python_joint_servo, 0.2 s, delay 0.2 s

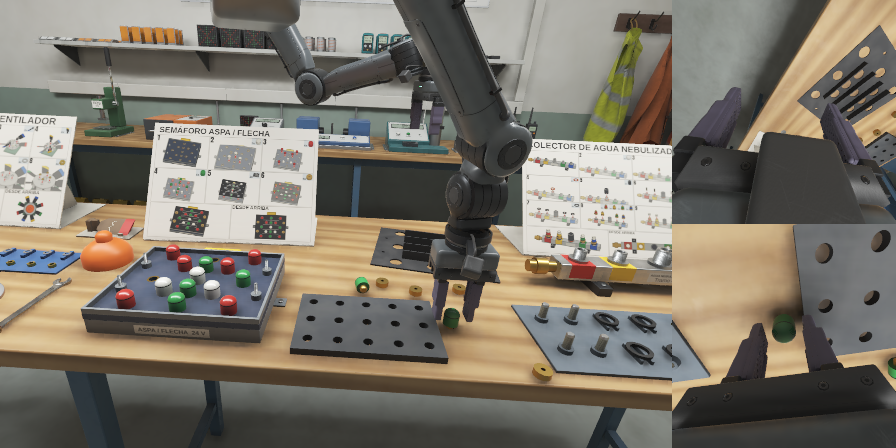R joints 12 75 -63 83 -39 -9 19, 258 -551 35, 0 1 -100, -94 35 0, 41. L joints 24 -11 -39 89 16 -115 25, 461 -50 271, 0 0 -100, 0 -100 0, 94. Torso joints 690. Base. Camera -104 -979 399, 30 88 -38, 95 -30 4
right.servo_j([0.213, 1.308, -1.093, 1.450, -0.679, -0.159, 0.335])
right.gripper.move(0.041)
left.servo_j([0.413, -0.195, -0.680, 1.546, 0.278, -2.002, 0.442])
left.gripper.move(0.094)
torso.move(0.690)
base.move(0.000, 0.000, 0.000)

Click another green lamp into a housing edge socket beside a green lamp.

right.servo_j([0.211, 1.287, -1.096, 1.424, -0.671, -0.159, 0.323])
right.gripper.move(0.001)
